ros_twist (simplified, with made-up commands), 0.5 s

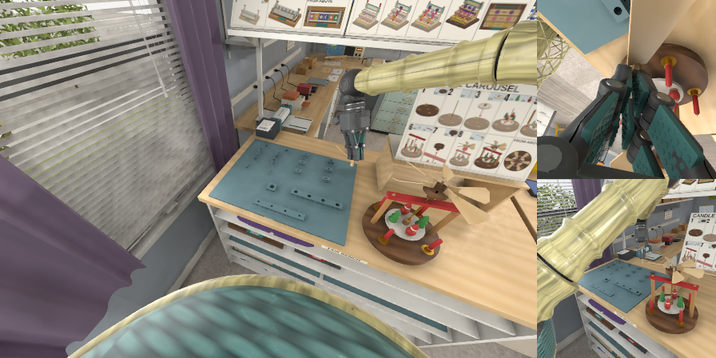R 726 -56 239, -40 -33 -86, 64 -77 0, 4. Camera 125 30 661, 64 26 -72, 38 -93 0

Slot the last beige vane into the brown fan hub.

twist: {linear: {x: -0.037, y: -0.081, z: 0.047}, angular: {x: 0.01, y: 0.00, z: 0.72}}
gripper: {position: 0.000}
